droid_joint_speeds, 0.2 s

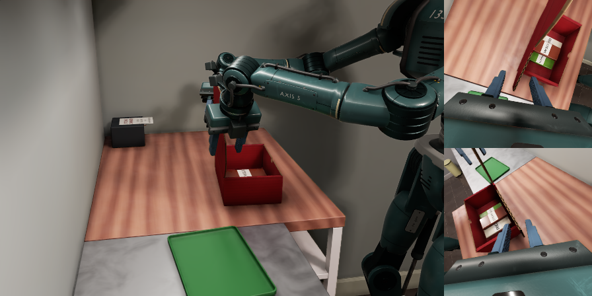R joints 55 29 -39 56 93 -75 -66, 624 -174 147, 20 74 -64, 96 -28 -4, 32. L joints 70 29 -63 66 87 -77 -44, 606 131 167, 12 -46 -88, -96 -27 0, 51. Torso joints 491. Base. Camera 655 1067 508, -4 -94 -34, -100 4 0

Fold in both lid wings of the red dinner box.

[0.02, -0.02, -0.01, -0.04, -0.01, 0.00, -0.02, 0.71, 0.00, -0.02, 0.00, -0.04, 0.01, 0.00, -0.03, 0.56, 0.000, 0.000, 0.000, 0.00]
